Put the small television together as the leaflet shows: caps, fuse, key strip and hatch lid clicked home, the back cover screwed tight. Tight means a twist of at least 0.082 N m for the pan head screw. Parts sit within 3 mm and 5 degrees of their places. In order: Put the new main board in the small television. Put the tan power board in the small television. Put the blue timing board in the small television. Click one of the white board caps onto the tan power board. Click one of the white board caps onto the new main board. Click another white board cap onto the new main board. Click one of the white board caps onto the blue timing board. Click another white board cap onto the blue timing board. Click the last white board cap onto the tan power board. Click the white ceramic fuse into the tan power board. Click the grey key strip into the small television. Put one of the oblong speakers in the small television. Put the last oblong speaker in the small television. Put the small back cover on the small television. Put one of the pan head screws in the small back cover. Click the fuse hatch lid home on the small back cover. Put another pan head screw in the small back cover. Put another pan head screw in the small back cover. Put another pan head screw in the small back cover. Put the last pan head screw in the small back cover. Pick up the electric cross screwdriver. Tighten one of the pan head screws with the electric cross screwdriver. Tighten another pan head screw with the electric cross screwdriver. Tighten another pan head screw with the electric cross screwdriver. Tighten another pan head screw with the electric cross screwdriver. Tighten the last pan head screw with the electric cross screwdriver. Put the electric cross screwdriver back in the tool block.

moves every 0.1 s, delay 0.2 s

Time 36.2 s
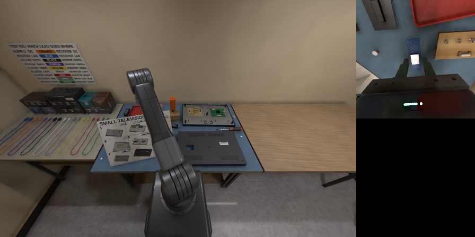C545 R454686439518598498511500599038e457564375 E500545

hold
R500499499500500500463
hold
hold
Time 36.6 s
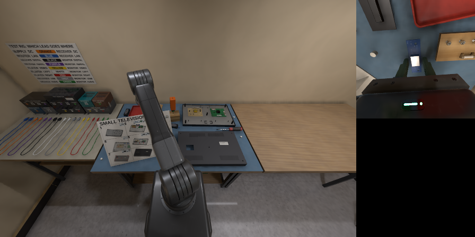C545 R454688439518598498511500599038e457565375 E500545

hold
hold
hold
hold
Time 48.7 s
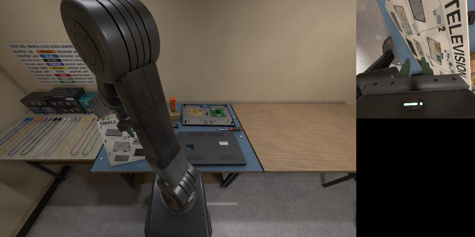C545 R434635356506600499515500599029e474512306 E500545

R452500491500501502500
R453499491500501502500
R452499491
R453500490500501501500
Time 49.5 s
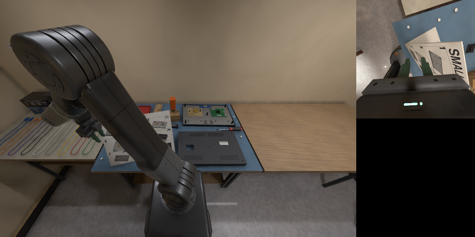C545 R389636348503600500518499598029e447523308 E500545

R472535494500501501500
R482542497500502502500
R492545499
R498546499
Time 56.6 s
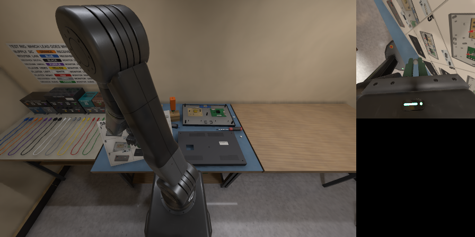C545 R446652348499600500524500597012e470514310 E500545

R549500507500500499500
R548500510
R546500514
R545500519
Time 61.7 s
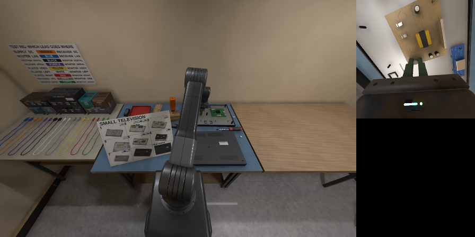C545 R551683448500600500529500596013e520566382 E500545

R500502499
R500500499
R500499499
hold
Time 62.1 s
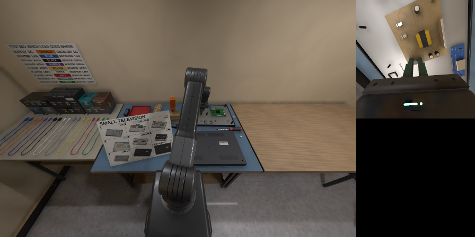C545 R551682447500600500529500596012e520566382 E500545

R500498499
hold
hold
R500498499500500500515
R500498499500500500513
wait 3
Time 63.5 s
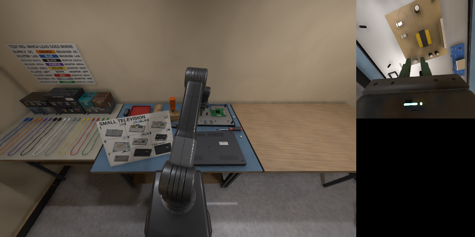C545 R551682447500600500529500596025e520565382 E500545

R497485499
R489477498
R479472497500500500504
R474465496500499500500
R472459493500498500500
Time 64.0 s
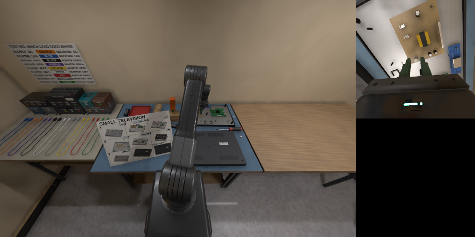C545 R549677447500600500529500596025e518561380 E500545

R470452490500497500500
R466450486500497500500
R461456479499497500500
R455466471499496500500
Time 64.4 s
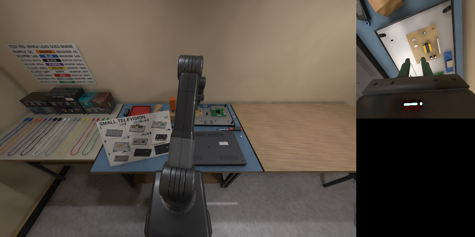C545 R537659444500600501526500596029e510548372 E500545

R452480465500496500500
R450492461500496500500
R448498462499497501500
R445499468499497501500
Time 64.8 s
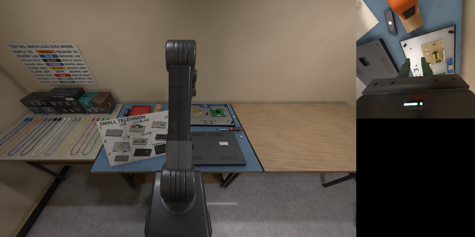C545 R515644431500600501520499598029e497530355 E500545

R441499479500496500500
R438500489500496500500
R437504497500496501500
R438509503500497501500
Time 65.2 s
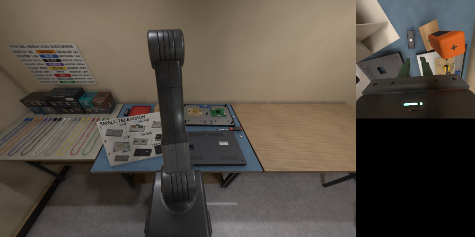C545 R490643420500600500515500599029e485526348 E500545

R442520501500497500500
R447532497500496500500
R455543492500496501500
R463548490500497501500
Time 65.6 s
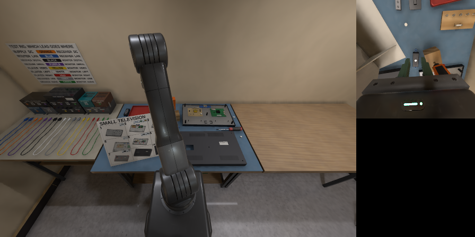C545 R466648420501600500510500599029e475530350 E500545

R470545490500497501500
R475538491500497501500
R483526493
R491515495
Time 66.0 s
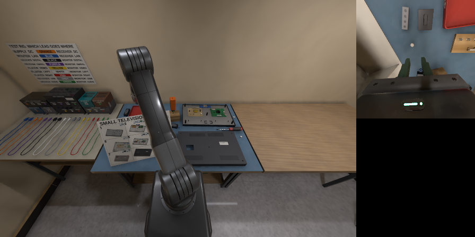C545 R447670416500600500504500600029e459542358 E500545

R497507497
hold
hold
hold
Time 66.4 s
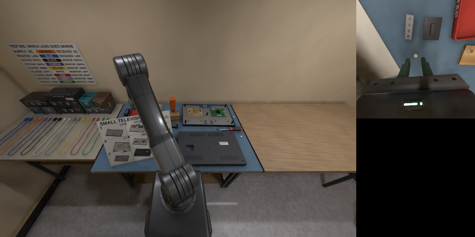C545 R443677415500600500504500600029e457545359 E500545

hold
hold
R502499500
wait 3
R501502498
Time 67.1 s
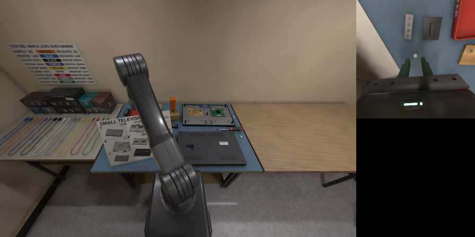C545 R443677415500600500504500600029e457545359 E500545

R502507498501499500500
R501514499
R501519499500500500500
R501518499
R501515499
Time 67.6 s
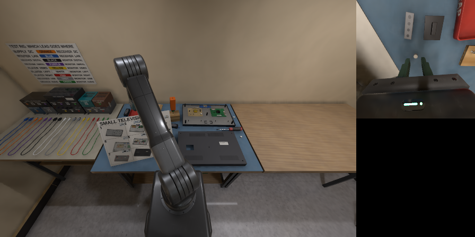C545 R443680415500600501503499600029e456547361 E500545

R501510499
R501505499
hold
hold
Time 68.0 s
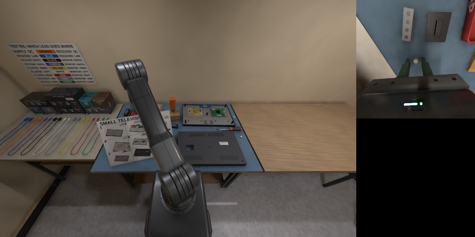C545 R444687415500600500503500600029e454552364 E500545

R500499500500500500471
hold
R501499499
hold
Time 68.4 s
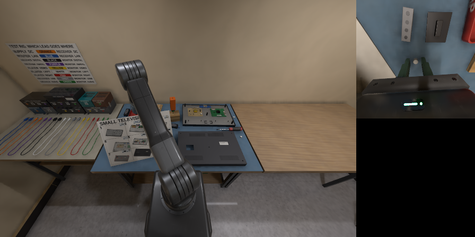C545 R443688415500600500503500600029e454552364 E500545

hold
hold
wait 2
R501495499
R501491499
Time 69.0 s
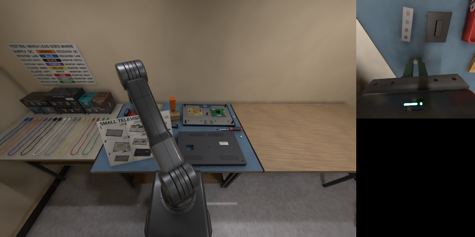C545 R444688415500600500503500600012e454552364 E500545

R501485499
R501481499
R501483499
R500489499
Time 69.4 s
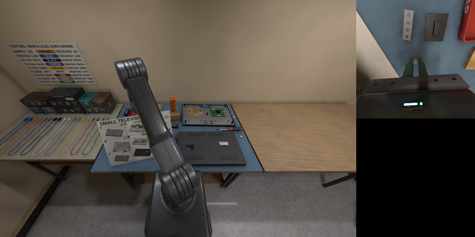C545 R444683415500600500503500600012e455550363 E500545

R500494500
hold
R501499499
hold
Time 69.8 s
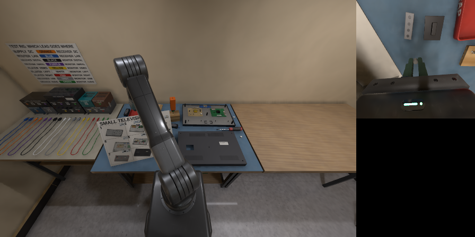C545 R443679415500600500503500600012e456546360 E500545

R502498499
R504494500
R508488501500501500500
R514477502500502500500
R520466503500503500500
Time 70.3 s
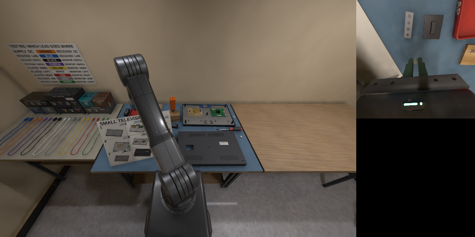C545 R445678415500600500503500600012e457546360 E500545

R526456504500504500500
R530451505500505500500
R535451505500505500500
R540454504500505500500
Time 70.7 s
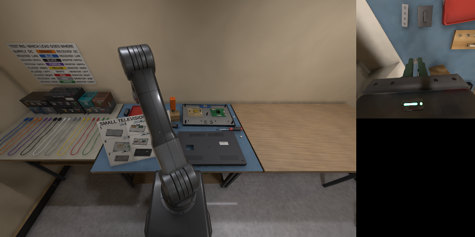C545 R456659417500600500510500600012e468534353 E500545

R547462502500506500500
R553471499500506499500
R558481497500506499500
R560490495500505500500
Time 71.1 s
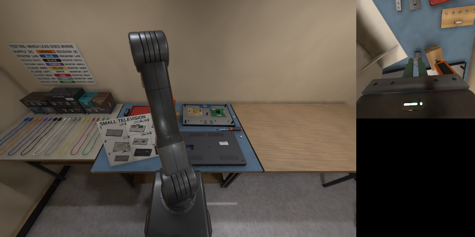C545 R473643418499600501517500599012e478527347 E500545

R561496496500505500500
R561498499500505499500
R561499505500505499500
R560500510500505499500
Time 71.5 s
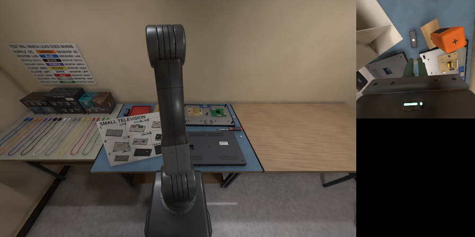C545 R499639417499600500525500597012e490523344 E500545

R558500517500505499500
R556500523500505499500
R554502527500505500500
R552505528500506500500
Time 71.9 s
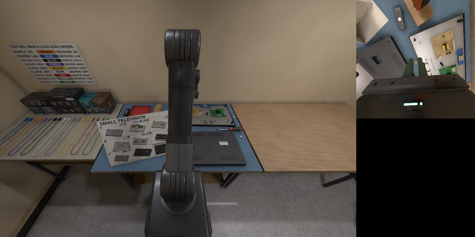C545 R526639423500600500533500595012e502526349 E500545

R551513527500506499500
R549522524501505499500
R545532520501505500500
R542539515501506500500
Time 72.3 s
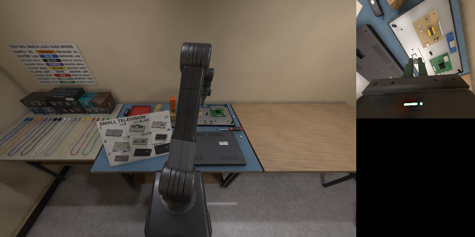C545 R552645436500600499541501591012e517540364 E500545

R538545511501505499500
R533546508501505499500
R528542506501504499500
R523535504500503499500
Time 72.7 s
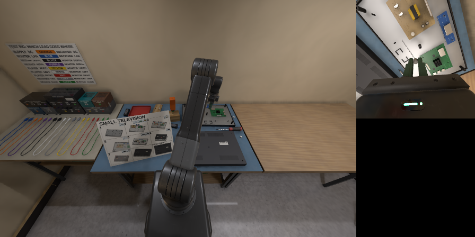C545 R568662441500600500548500588012e526553372 E500545

R515524503500503500500
R508514502
R503505500
hold
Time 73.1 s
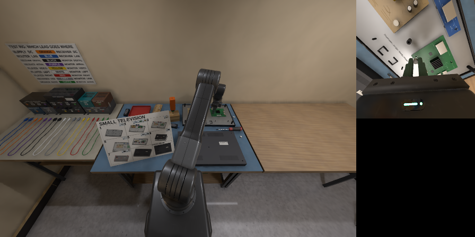C545 R577676443500600500552501585012e533566378 E500545

hold
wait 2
R498499499
R497499499
hold
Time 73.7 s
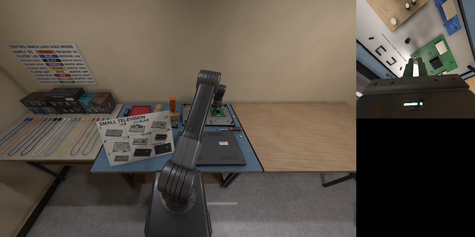C545 R577677443500600500552500585012e534568378 E500545

hold
hold
R500502499
R500506499
R499508499501500499500
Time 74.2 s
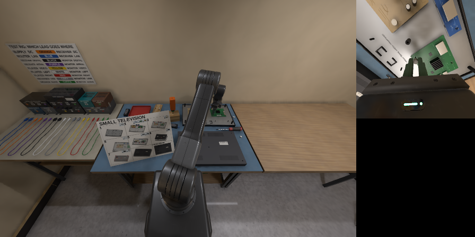C545 R577677443500600500552500585012e533567378 E500545

R499508499
R499508499
R500507499
R500506499
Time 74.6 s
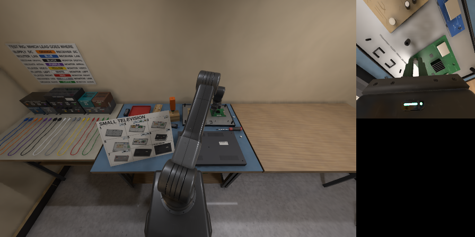C545 R577681443500600500552499585012e534570379 E500545

R499506499500500500500
hold
hold
R499504499
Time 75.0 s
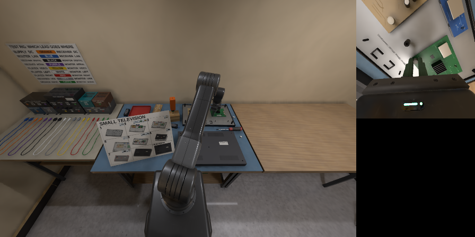C545 R577682443500600501552499585012e534570380 E500545

R499502499
R499501499
R500499499
hold
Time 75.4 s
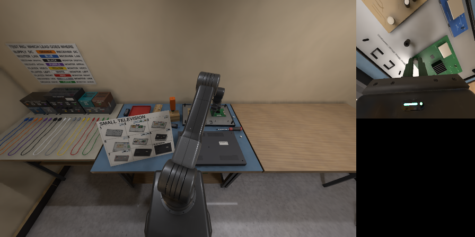C545 R577682443500600500552500585012e534570380 E500545

hold
R499499499500500500514
R499499499500500500513
hold
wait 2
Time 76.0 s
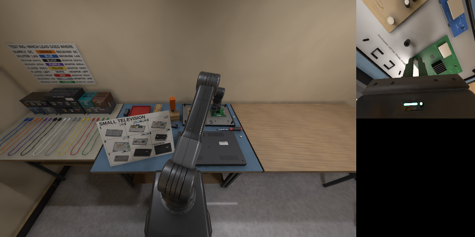C545 R577682443500600500552500585012e534570380 E500545

hold
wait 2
R499492499
R501484499500500500504
R509479499500498499500
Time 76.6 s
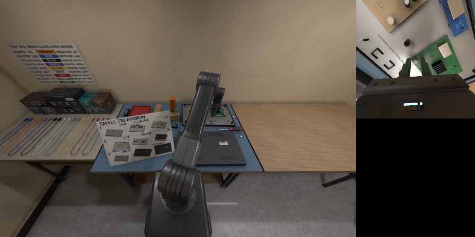C545 R577682443500600500552500585025e534570380 E500545

R520479499499495498500
R539488498499490496500
R557499498498485494500
R565504497498483493500
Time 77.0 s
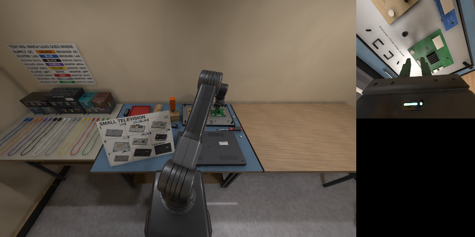C545 R584673443502600500547499588028e536568378 E500545

R564504497498483493500
R557503497498485494500
R548503498499488494500
R533502499500492495500
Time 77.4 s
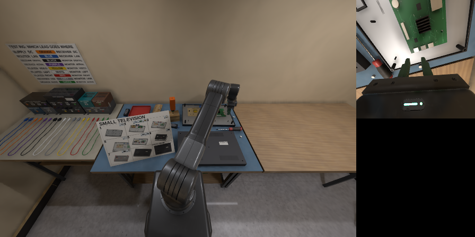C545 R612675442512599498523499597029e547580378 E500545

R519500499500495497500
R508499499
hold
hold
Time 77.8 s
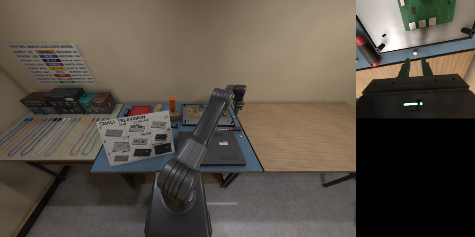C545 R625676441517599498512500599029e554591377 E500545

hold
R499503499500499500500
R499507499499499500500
R499514499
R499518499
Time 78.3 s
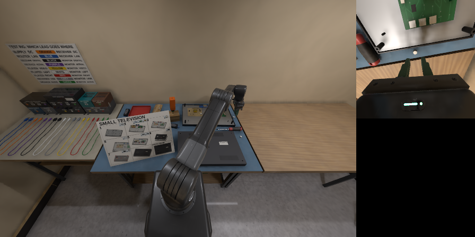C545 R625677441517598498512500599029e554592377 E500545

R499518499
R499515499
R499509499
R499505499
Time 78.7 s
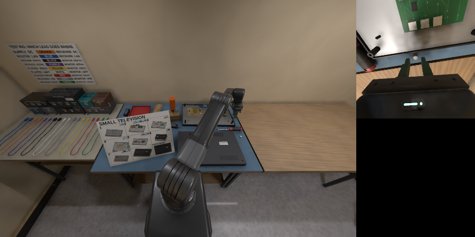C545 R625685441517598497512501599029e555598378 E500545

hold
hold
R499498499500500500471
hold
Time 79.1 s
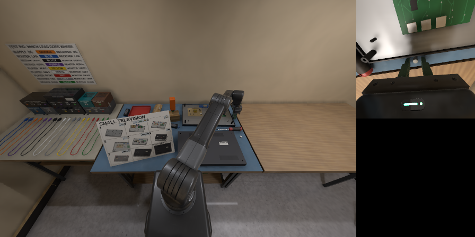C545 R625688441517598498512500599029e555600379 E500545

hold
hold
hold
hold
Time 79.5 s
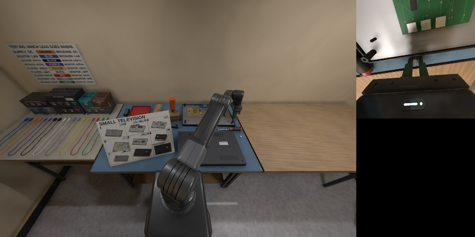C545 R625688441517598497512501599012e555600379 E500545

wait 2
R499495499
R499490499
R499484499
R499481499
R499483499
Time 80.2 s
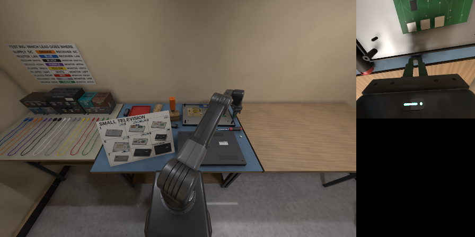C545 R625685441517598498512500599012e555597378 E500545

R499488499
R499494499
hold
hold
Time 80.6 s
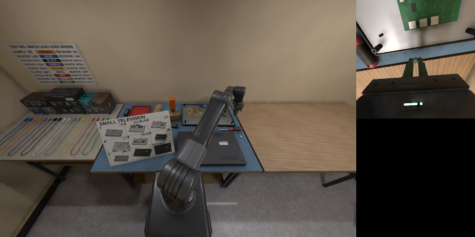C545 R625679441517598498512501599012e554594378 E500545

R495496501500497500500
R490494506500494500500
R482493514501488499500
R473494521501483500500
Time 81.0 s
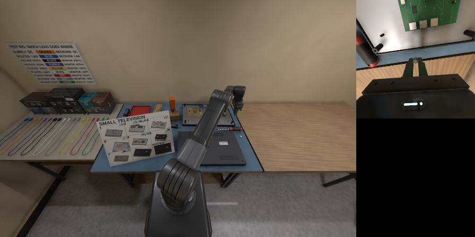C545 R624678442517599498508501600012e554594378 E500545

R464495528500478500500
R459498532500474500500
R462499531500476500500
R469499525500480500500
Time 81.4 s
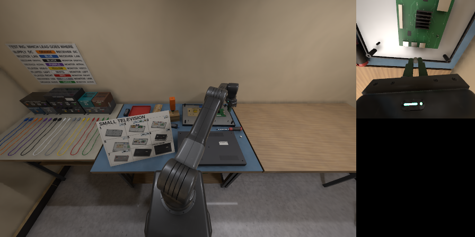C545 R611677453517598503479500598012e548591381 E500545

R478499516500486500500
R487498509501492500500
R493498504
R497499501500499500500
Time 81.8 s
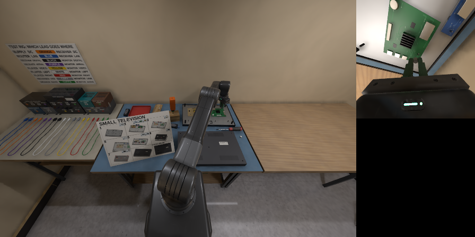C545 R600677463516598507454501589012e541593385 E500545

hold
hold
R500502498
R500506498
